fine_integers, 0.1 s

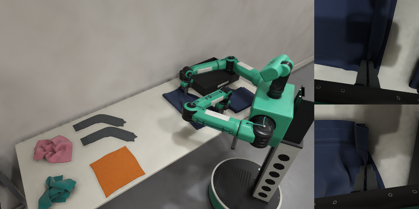R 672 -261 875, 0 0 -100, -38 -92 0, 3. L 337 -113 874, 0 0 -100, -54 -84 0, 2. Base. Camera 194 1183 2039, 36 -67 -65, -90 -44 -3
67184,-26075,87527,-30777,6110,57,296,33706,-11347,87421,-30108,8918,-38,246,0,0,0

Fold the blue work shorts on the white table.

67242,-26077,88496,-30772,6110,50,560,33707,-11262,88740,-30107,8916,-39,492,5,-10,-1
